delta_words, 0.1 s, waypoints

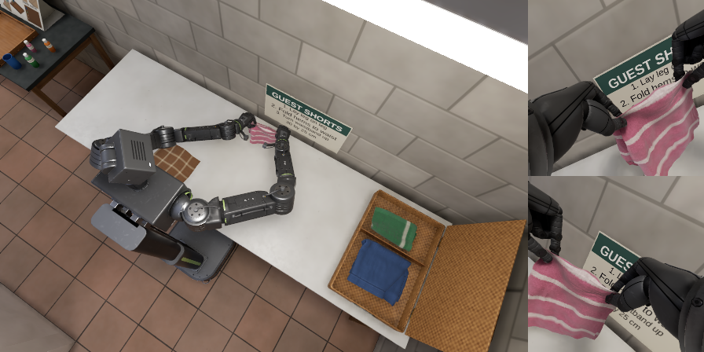R 104 1290 704, -15 89 43, 29 -38 88, 0, tips 13 29 104, 15 40 105, 5 38 53, -9 36 47, -18 35 43. L -12 1289 753, 41 89 20, -40 37 -84, 0, tips 14 -29 104, 14 -41 105, 5 -38 53, -9 -36 47, -18 -35 43. Base. Camera 1583, 3 94 34, 100 -3 0

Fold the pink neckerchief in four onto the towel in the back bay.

R right 4 down 1 near 3 tipaway 0t504533483i507468478m500500500r500500500l500500500 L right 3 near 2 tipaway 0t502468483i507532478m500500500r500501501l500500500 B506471496
